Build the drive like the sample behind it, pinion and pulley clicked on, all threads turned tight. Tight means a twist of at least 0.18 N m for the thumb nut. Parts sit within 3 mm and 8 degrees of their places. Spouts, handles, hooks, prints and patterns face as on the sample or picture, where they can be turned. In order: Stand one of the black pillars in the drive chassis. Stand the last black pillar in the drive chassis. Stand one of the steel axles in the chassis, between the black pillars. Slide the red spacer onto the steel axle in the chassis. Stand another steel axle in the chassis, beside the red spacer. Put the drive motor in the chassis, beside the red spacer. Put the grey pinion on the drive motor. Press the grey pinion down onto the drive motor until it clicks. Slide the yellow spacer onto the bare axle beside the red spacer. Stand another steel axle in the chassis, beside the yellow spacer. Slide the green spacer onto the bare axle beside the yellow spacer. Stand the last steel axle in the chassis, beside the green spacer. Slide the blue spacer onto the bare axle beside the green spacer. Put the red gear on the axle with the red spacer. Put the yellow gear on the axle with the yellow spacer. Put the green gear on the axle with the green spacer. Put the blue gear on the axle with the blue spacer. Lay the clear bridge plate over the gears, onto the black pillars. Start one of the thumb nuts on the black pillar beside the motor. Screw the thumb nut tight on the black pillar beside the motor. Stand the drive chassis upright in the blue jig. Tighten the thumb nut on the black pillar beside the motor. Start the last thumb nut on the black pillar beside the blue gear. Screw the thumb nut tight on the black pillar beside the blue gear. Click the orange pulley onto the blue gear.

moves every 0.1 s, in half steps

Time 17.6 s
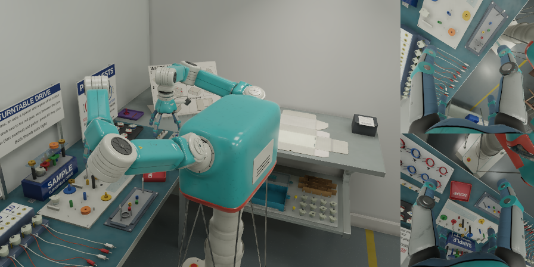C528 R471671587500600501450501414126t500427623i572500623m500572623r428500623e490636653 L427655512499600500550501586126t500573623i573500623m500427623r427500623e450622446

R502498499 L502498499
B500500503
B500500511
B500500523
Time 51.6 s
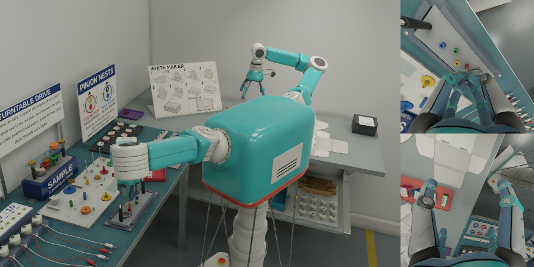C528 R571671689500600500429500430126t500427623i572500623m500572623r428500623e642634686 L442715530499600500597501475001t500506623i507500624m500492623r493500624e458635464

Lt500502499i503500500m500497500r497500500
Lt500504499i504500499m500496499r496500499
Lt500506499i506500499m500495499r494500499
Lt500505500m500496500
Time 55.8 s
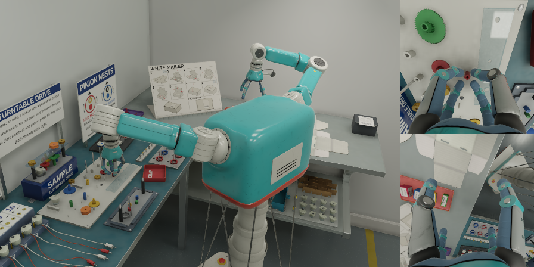C528 R571671689500600500429500430126t500427623i572500623m500572623r428500623e642634686 L416725586500600501588500547020t500517623i516500623m500484624r484500623e430635524

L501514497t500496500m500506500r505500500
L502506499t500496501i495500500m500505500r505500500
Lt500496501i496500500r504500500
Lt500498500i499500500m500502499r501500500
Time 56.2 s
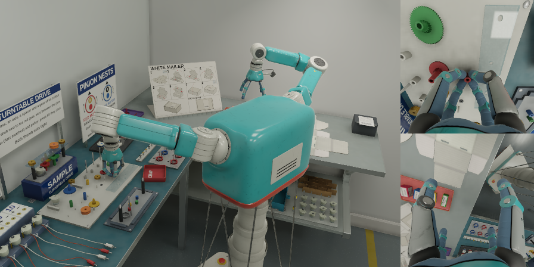C528 R571671689500600500429500430126t500427623i572500623m500572623r428500623e642634686 L416727586500600501588500547010t500512624i512500623m500489624r488500624e429636524

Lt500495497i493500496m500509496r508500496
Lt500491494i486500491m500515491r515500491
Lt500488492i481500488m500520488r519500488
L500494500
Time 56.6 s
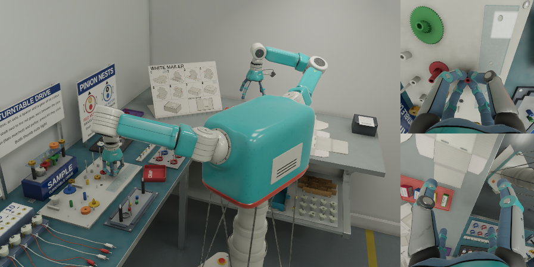C528 R571671689500600500429500430126t500427623i572500623m500572623r428500623e642634686 L416727586500600501588500547006t500511622i510500622m500491622r490500622e429636524

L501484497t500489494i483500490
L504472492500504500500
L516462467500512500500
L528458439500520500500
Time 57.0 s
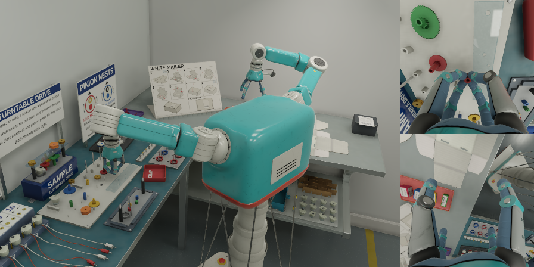C528 R571671689500600500429500430126t500427623i572500623m500572623r428500623e642634686 L418721582499600501591500542006t500511622i510500622m500492622r490500622e430634520

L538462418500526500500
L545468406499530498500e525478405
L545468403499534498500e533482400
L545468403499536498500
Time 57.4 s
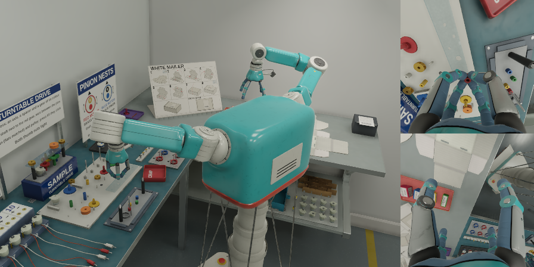C528 R571671689500600500429500430126t500427623i572500623m500572623r428500623e642634686 L427714562500600501598500519006t500511622i510500622m500492622r490500622e435629500

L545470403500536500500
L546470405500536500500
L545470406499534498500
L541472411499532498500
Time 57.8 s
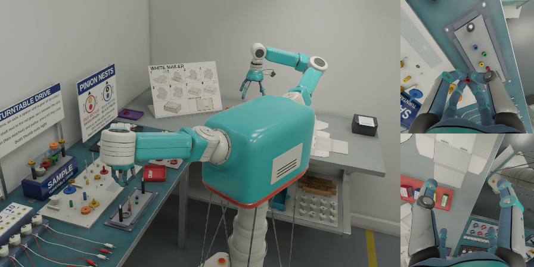C528 R571671689500600500429500430126t500427623i572500623m500572623r428500623e642634686 L436708541500600501600500494006t500511622i510500622m500492622r490500622e447631476

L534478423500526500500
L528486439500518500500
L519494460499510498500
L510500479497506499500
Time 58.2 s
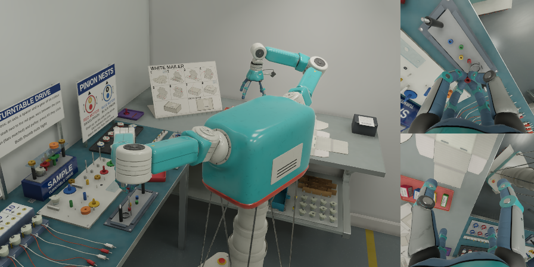C528 R571671689500600500429500430126t500427623i572500623m500572623r428500623e642634686 L441706530500600501598500481006t500511622i510500622m500492622r490500622e460635462

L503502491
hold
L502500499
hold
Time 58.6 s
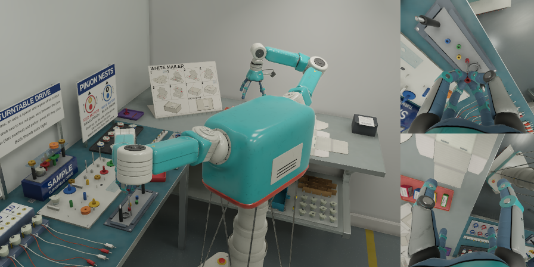C528 R571671689500600500429500430126t500427623i572500623m500572623r428500623e642634686 L442707529500600500598500481006t500511622i510500622m500492622r490500622e461636461

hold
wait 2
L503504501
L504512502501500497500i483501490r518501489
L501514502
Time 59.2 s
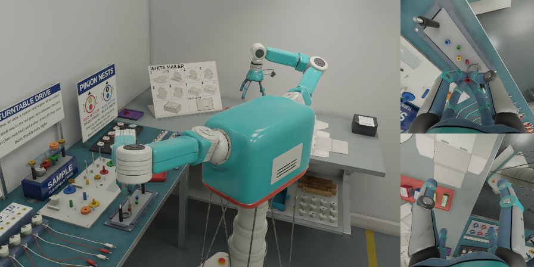C528 R571671689500600500429500430126t500427623i572500623m500572623r428500623e642634686 L442708530500600500598500481006t500511622i510500622m500492622r490500622e460635462

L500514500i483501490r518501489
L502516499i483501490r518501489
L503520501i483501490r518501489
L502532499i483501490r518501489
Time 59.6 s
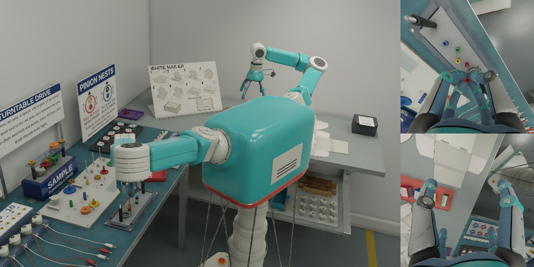C528 R571671689500600500429500430126t500427623i572500623m500572623r428500623e642634686 L442712530501600500598499481006t500511622i510500622m500492622r491500622e459635463

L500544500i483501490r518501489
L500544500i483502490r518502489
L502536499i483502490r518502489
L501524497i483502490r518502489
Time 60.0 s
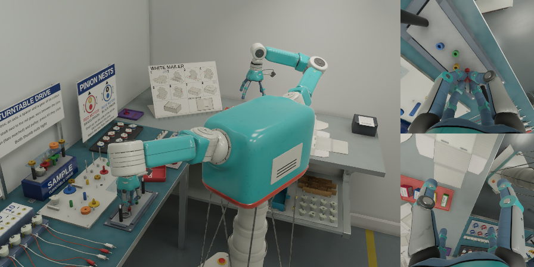C528 R571671689500600500429500430126t500427623i572500623m500572623r428500623e642634686 L442722530501600500598499481006t500511622i510500622m500492622r491500622e455634467

L501514497t500492496i487501493m500514492r514501492
Lt500497499i495500498m500505498r505500498
Lt500501500i501500500m500499500r499500500
Lt500502500i502500500m500498500r498500500
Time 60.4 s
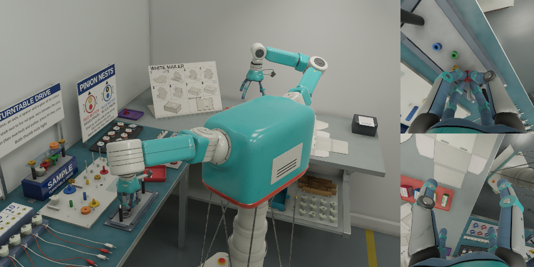C528 R571671689500600500429500430126t500427623i572500623m500572623r428500623e642634686 L442723530501600500598499481008t500512623i511500623m500490623r490500623e454634467

Lt500503499i503500499m500497499r497500499
Lt500504500i504500500m500496500r496500500
Lt500503500m500496500
Li503500500m500495500r496500500
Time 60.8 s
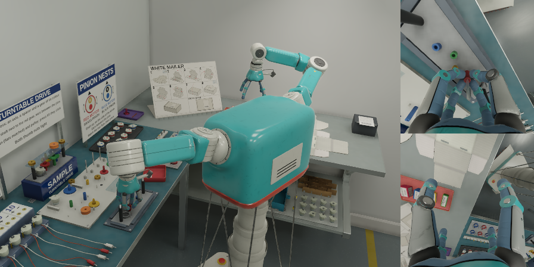C528 R571671689500600500429500430126t500427623i572500623m500572623r428500623e642634686 L442724530501600500598499481015t500515622i514500622m500487623r486500622e454634467

Lt500501500i503500500m500496500r497500500
Lt500501501i502500501r497500501
Lt500502501i502500501r498500501
hold
hold
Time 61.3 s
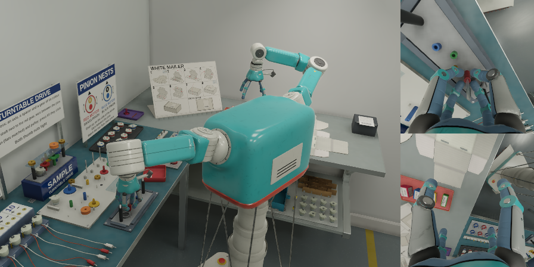C528 R571671689500600500429500430126t500427623i572500623m500572623r428500623e642634686 L442724530501600500598499481021t500517623i517500623m500483623r483500623e454634467

L500486500
L500470500
L501444502
L498424504t500496500i496500500m500503501r504500500
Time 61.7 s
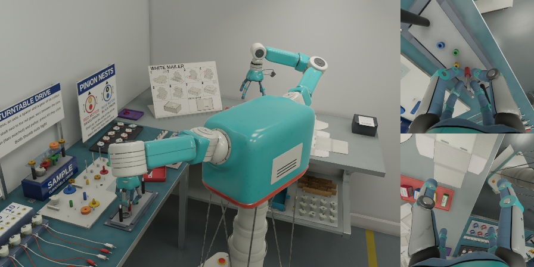C528 R571671689500600500429500430126t500427623i572500623m500572623r428500623e642634686 L442717530501600500598499481022t500518623i517500623m500483623r483500623e457634465

L484420519t500496499i496500499m500503499r504500499
L466430535t500492496i489500495m500510495r511500495
L446458556t500498499i497500499m500503499r503500499
L434484570t500494497i492500496m500508496r508500496
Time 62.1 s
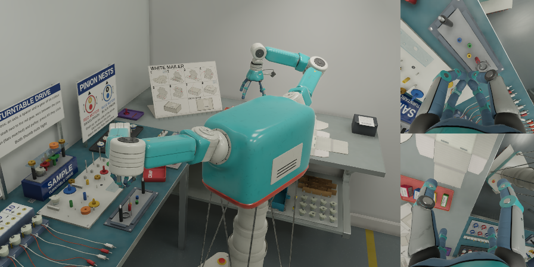C528 R571671689500600500429500430126t500427623i572500623m500572623r428500623e642634686 L435704537501600500598499481009t500512621i510500621m500489620r490500620e453632469

L428498576t500502501i502500501m500497501r498500501e434478584
L427500577t500497499i495500498m500505498r505500498e442478589
L427498577499500503500t500502501i502500501m500498501r498500501e449484588
L428500576t500496498i494500497m500506497r506500497e456490591
